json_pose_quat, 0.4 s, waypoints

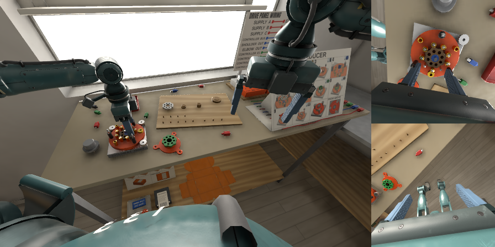R 408 -86 219, 0 0 -100, 0 -100 0, 110. L 407 317 74, 0 0 -100, 85 53 0, 60. Base. Camera 109 22 426, 71 19 -68, 26 -97 0
{"right": {"position": [0.408, -0.086, 0.219], "rotation": [0.000, -1.000, 0.000, 0.000], "gripper": 0.110}, "left": {"position": [0.407, 0.317, 0.074], "rotation": [0.001, -0.484, -0.875, 0.001], "gripper": 0.060}, "base": [0.000, 0.000, 0.000]}

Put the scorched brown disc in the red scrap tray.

{"left": {"position": [0.404, 0.320, 0.046]}}
